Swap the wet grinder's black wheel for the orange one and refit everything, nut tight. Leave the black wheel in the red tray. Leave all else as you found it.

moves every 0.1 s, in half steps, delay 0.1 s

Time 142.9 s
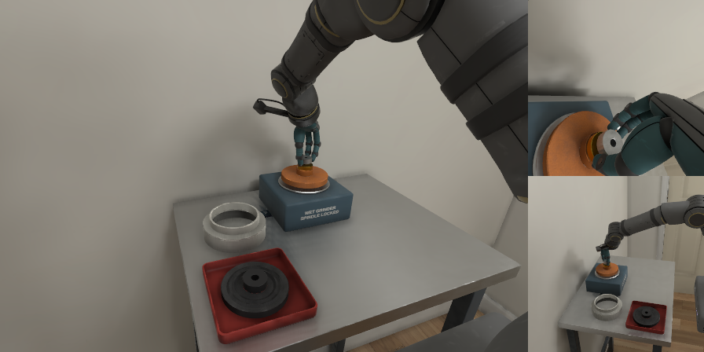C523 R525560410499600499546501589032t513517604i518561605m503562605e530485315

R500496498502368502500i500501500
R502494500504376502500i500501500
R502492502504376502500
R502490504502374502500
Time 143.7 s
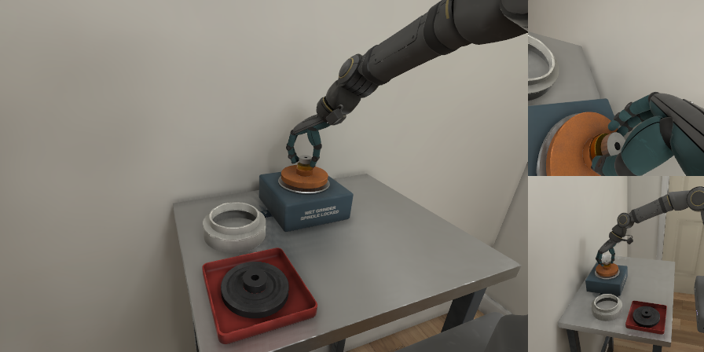C523 R524560409503600499415503553034t513516604i518563605m503563605e569486326

R510496502498390506500
R510502500498436504500
Rt499500500
hold
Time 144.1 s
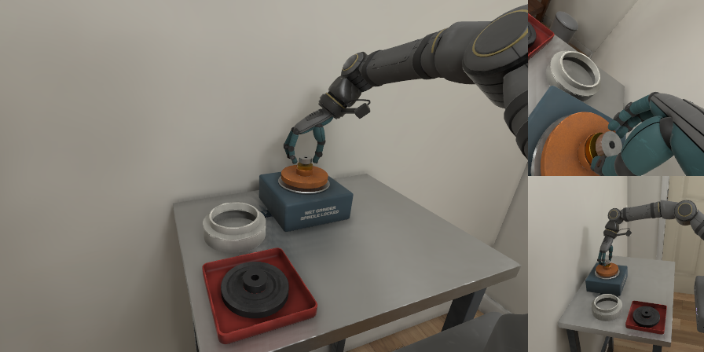C523 R525559409500600500400500498035t513516604i518563605m503563605e572502338

hold
hold
R500498502500502500500t500505500i500495500m500495500
R500498502500504500500t500511500i500489500m500489500
R500498500500510500500t500504500i500498500m500499500
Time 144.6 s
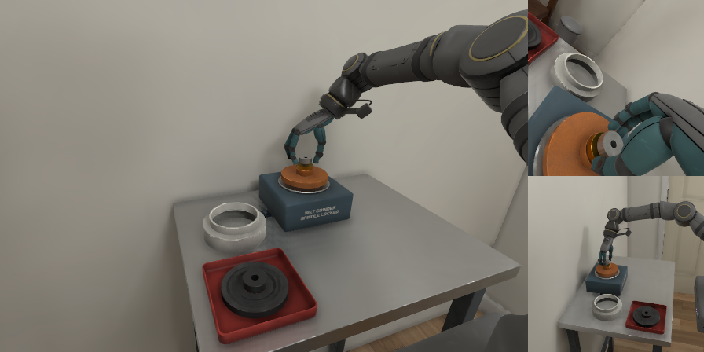C523 R525559409500600500400500497033t512516604i518562605m503562605e571503339

R500498500500520500500t501508498i500497499m500499499
R498498500500558500500t501514496i499494497m500499498
R496500500500598500500t502516495i499491497m500496498
R496500500500632500500t502516496i499491498m500495499
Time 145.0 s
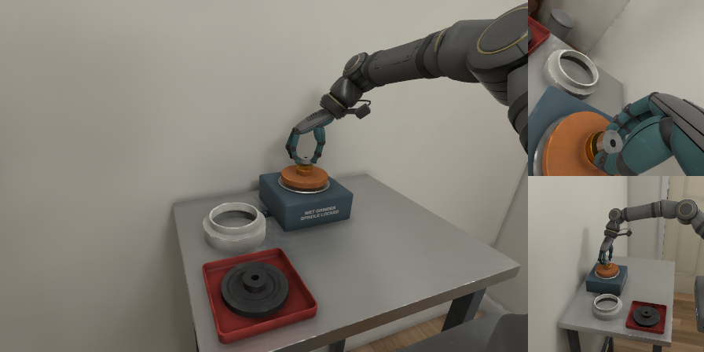C523 R525559410500600500400500508025t512520604i518557605m503558605e573500336

R498500498500644500500
R498500500502642500500m500497500
R500500500502634500500t503517496
R502500502504628502500m501496499
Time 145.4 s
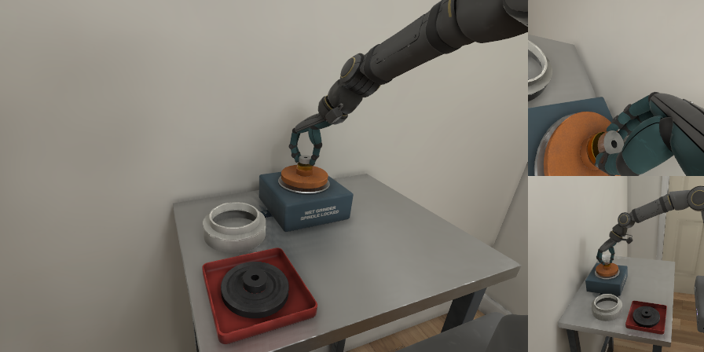C523 R525560409501600498432502573023t511521604i517556605m503557605e567484324

R502498502504624502500
R502498502502622502500
R504496502502630500500t503513496i500491498m500494498
R504496504502640498500e376546491
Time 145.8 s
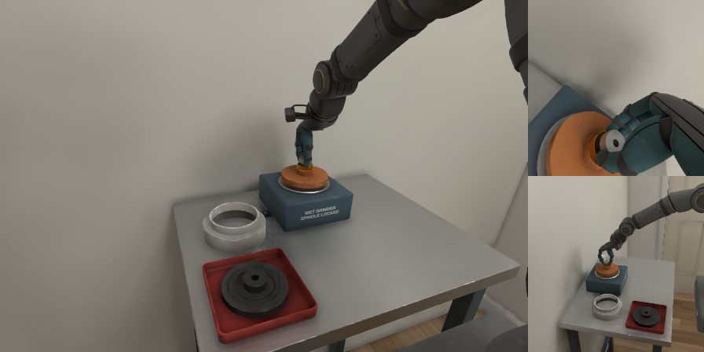C523 R525560410499600498494502600022t512523604i518557605m504559605e547479316

R504496504504648496500
R504496502504652494500
R504496502504650494500
R502496500502642496500
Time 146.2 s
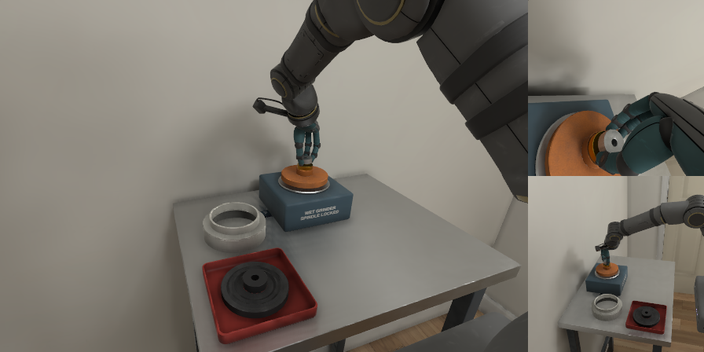C523 R525560410498600499558502582023t512522604i519557605m503558605e529487317

R502498498500612498500t507515496
R500500498500568498500
hold
hold
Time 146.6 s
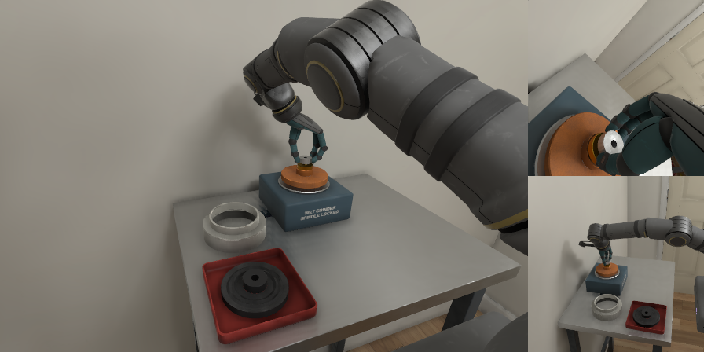C523 R525559411500600501597500523023t510522604i519556605m503558605e524504328

R502500496498504500500
hold
hold
Rt507515496
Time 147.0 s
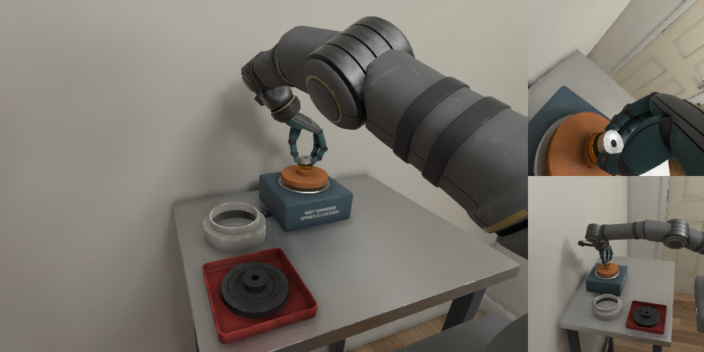C523 R525559411500600501599500514023t510522604i519556605m503558605e524506329

Rt505511498i498494498m500496499
R500500496500496500500t502503500i499498500m500499500
R500500498500484500500t500499500i500501500m500501500
R500498498500448500500t500499500i500501500m500502500
R500498498500408502500t500498500i500501500m500502500
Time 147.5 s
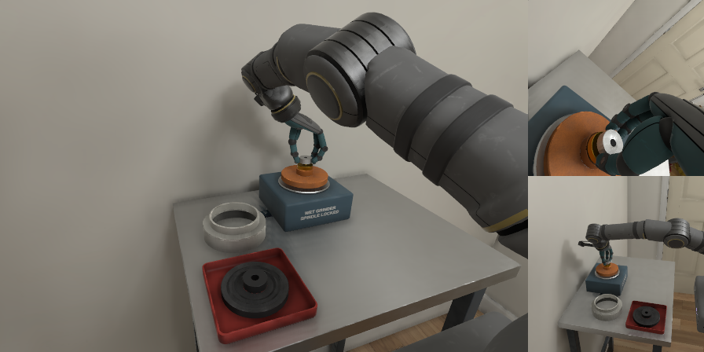C523 R525559410500600500598500519026t510520604i519558606m503559605e524506329

R500498496500380502500t500498500i500502500m500503500
R500500494500368500500t500493500i500507500m500506500
R500502494500364500500t501493500m500505500
R500502496500364500500t502495500i499505500
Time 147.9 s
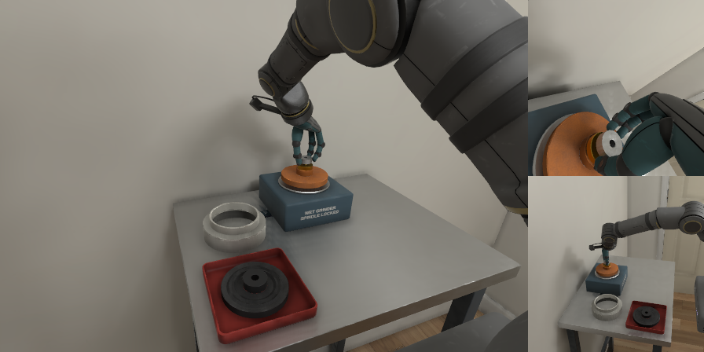C523 R525559410499600500568500573034t510516604i519562606m503564605e526490318

R500502498500368500500t502498500
R500498498502372500500
R500496500502376500500
R502494502502380502500
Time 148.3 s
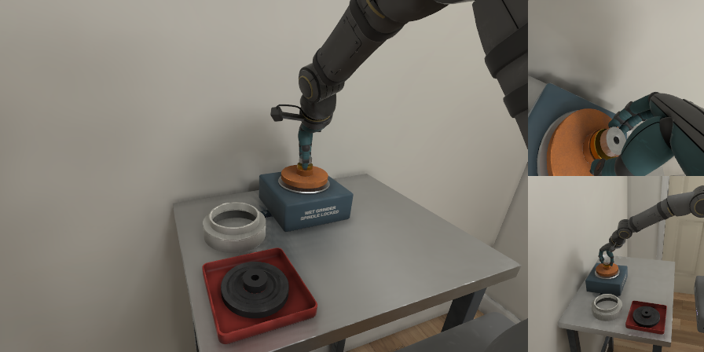C523 R525561409500600498502502600040t512513604i518565606m503566605e541479315

R504492504502378502500
R502490506502374504500
R504486508502394506500
R504486506502432508500
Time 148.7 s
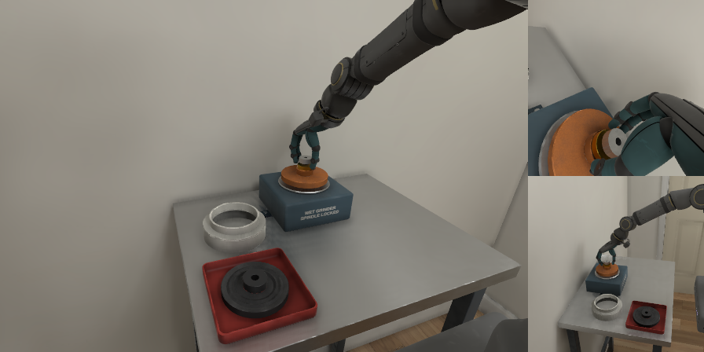C523 R525561409503600499439503579040t512513604i518565606m503566605e562481321

hold
R502496502500488504500
hold
hold
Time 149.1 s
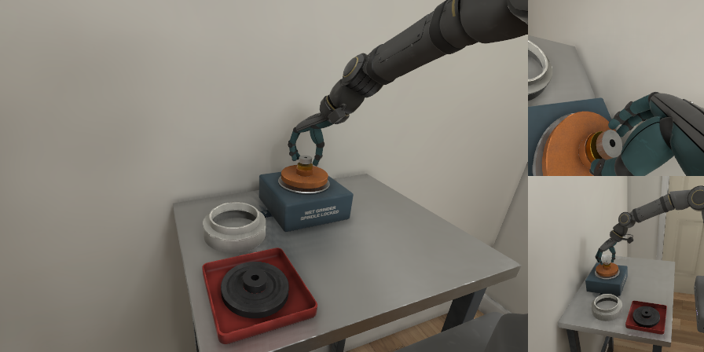C523 R525559410500600500423500564040t512513604i518565606m503566605e570485325

hold
Rt500504500i500496500m500497500
R500502500500498500500t500505500i500495500m500491500
Rt500505500i500495500m500495500
R500500500500500500500t500504500i500494500m500495500
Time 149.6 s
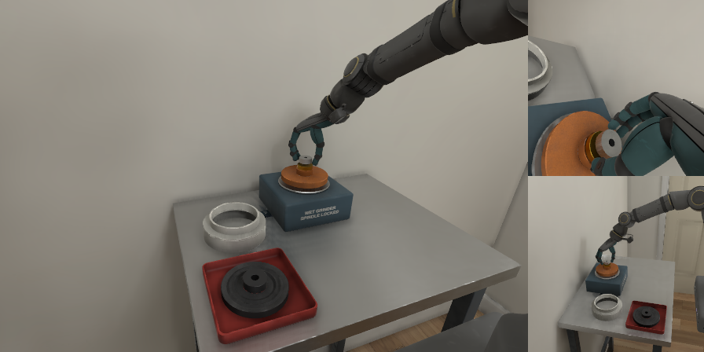C523 R525559410500600500423500564035t513515604i518562606m503562605e571486326

R500500500t500504500i500495500m500496500
hold
Rt500504500i500499499
Rt500503500i499496499m500499500
